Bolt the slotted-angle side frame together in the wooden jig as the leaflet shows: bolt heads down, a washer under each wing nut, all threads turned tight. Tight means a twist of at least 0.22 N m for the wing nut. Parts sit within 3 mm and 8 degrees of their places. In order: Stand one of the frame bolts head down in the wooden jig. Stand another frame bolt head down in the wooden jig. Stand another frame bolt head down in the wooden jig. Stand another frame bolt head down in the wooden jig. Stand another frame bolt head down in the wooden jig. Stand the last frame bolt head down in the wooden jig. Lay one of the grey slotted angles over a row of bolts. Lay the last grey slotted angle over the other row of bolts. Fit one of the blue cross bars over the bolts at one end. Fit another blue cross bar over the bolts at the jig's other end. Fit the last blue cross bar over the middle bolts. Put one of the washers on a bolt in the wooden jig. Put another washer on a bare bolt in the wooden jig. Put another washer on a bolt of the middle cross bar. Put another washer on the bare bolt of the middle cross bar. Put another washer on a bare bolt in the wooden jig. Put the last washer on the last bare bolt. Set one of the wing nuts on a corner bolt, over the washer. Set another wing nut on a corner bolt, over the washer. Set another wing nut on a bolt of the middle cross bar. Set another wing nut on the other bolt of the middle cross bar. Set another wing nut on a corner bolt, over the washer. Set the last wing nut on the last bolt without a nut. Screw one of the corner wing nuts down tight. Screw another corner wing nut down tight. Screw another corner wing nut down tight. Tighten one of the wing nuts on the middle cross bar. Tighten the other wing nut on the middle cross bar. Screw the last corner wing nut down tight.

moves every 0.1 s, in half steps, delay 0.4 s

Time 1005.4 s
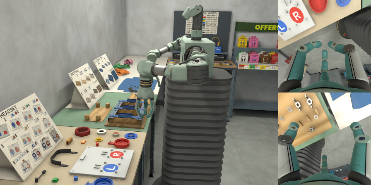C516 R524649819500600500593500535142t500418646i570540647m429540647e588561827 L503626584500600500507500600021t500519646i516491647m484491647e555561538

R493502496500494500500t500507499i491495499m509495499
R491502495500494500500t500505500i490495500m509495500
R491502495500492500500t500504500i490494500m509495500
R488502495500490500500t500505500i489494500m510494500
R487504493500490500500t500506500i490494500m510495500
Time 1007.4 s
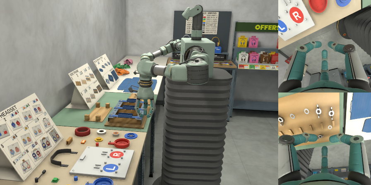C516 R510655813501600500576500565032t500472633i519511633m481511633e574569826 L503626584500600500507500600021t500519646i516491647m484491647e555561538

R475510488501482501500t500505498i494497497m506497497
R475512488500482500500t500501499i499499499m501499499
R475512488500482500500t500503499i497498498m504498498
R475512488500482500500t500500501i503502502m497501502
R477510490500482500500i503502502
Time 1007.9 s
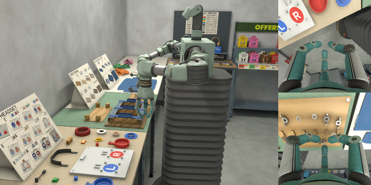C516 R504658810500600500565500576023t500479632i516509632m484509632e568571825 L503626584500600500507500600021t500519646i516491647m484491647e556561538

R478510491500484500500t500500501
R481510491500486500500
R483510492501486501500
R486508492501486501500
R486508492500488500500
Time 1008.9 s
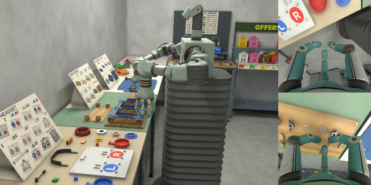C516 R494664806501600500545500590022t500481632i516510633m484509633e557576822 L503626584500600500507500600021t500519646i516491647m484491647e556561538

R493502496500494500500
R493502496
R496502496500496500500
R497500497
hold
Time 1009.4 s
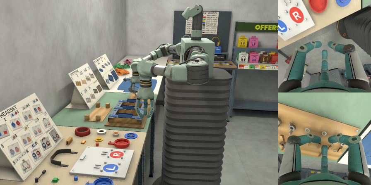C516 R491665805500600500539500592022t500481632i516510633m484509633e554577821 L503626584500600500507500600021t500519646i516491647m484491647e556561538

R500498500501498501500
hold
hold
R503498500
hold
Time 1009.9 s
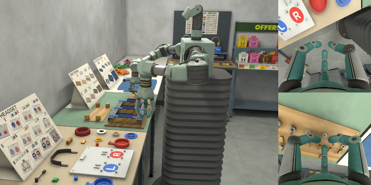C516 R490666805501600500536500593022t500481632i516510633m484509633e552578820 L503626584500600500507500600021t500519646i516491647m484491647e556561538

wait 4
R504514501
R504532501
R504544498
R503542500
R501526499
Rt500505500i496498500m504498500
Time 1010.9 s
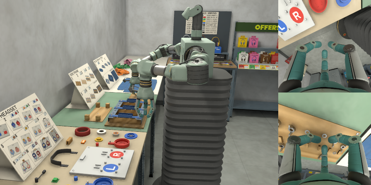C516 R490668805500600500536500593022t500481632i516510633m484509633e552578820 L503626584500600500507500600021t500519646i516491647m484491647e556561538

Ri496497500
R503498500t500505500i496497500m505498500
Rt500504500i496497500m505498500
Rt500504500i496498500m504498500
Rt500500499i498499499m502499499
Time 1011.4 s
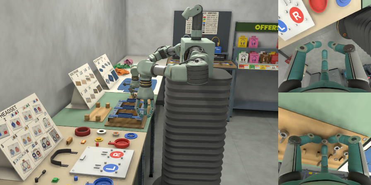C516 R490674805500600500536500593018t500483632i515509633m485508633e551582819 L503626584500600500507500600021t500519646i516491647m484491647e556561538

Rt500502497i495497496m505497496
Rt500505496i492496493m508495493
hold
hold
R501494499
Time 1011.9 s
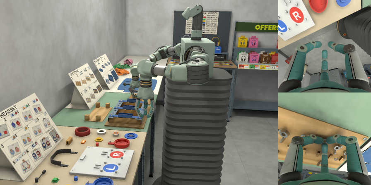C516 R490674805500600500536500593010t500487632i511506633m489506633e551582819 L503627584500600500507500600021t500519646i516491647m484491647e556561538

R501478499
R501456499
R498432490
R493420475500502500500
R485424448500504500500
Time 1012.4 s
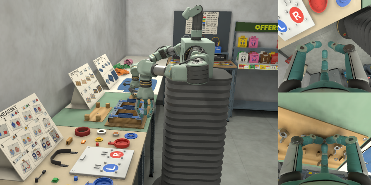C516 R490674805500600500536500593010t500487632i511506633m489506633e551582819 L503626584500600500507500600021t500519646i516491647m484491647e556561538

R477436422500506500500
R467452394499506499500
R461462377499508499500
R459466367500508500500
R459468364500508500500e406500449
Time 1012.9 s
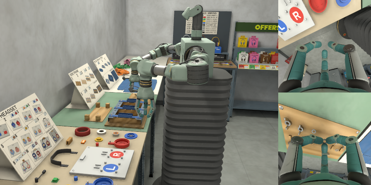C516 R488660799500600500537500593010t500487632i511506633m489506633e552577820 L503626584500600500507500600021t500519646i516491647m484491647e556561538

R457470363500508500500e401500439
R457472363500508500500e402502432
R457476363500508500500e405508423
R457480363500508500500e407512415
R457488363500508500500
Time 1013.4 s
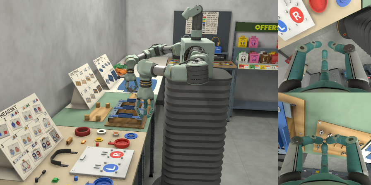C516 R479652771500600500543500590010t500487632i511506632m489506633e537577813 L503627584500600500507500600021t500519646i516491647m484491647e556561538

R459492362499508501500
R457500363499508501500
R459506364499508501500
R461518374500508500500
R469528389500506500500
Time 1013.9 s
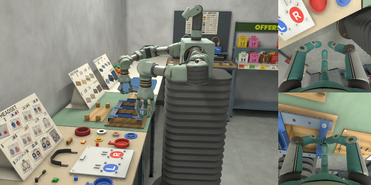C516 R469648740500600500548499588010t500487632i511506632m489506633e515579796 L503627584500600500507500600021t500519646i516491647m484491647e556561538

R475530418499506501500
R484526444
R493516472
R500506489
hold
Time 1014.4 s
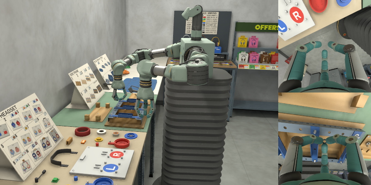C516 R460652711501600500553499585010t500487632i511506632m489506633e500582771 L503627583500600500507500600021t500519646i516491647m484491647e556561538

hold
hold
hold
hold
R502496504
R500496506
